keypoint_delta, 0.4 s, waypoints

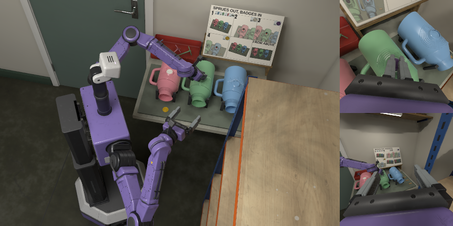R 130 1295 822, 58 7 81, 81 -20 -56, 94. L 258 1603 1291, 59 70 40, 56 0 -83, 12. Base. Camera 1777, 3 84 54, 100 -4 0

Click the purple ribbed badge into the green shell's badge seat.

R502501501500499500501500500 L475485475521499481473498538 B500500500
